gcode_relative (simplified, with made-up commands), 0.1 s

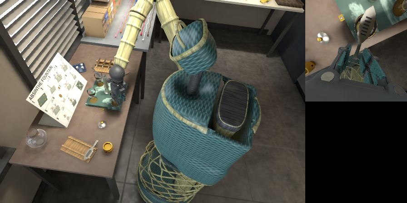R 469 -56 906, 0 0 -100, -46 -89 0, 34. Base. Camera 34 593 1869, 19 -59 -78, -92 -39 7

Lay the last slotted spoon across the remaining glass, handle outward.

G91 G1 X1.1 Y17.0 Z4.9 A0.0 B0.0 C7.0 S33.7
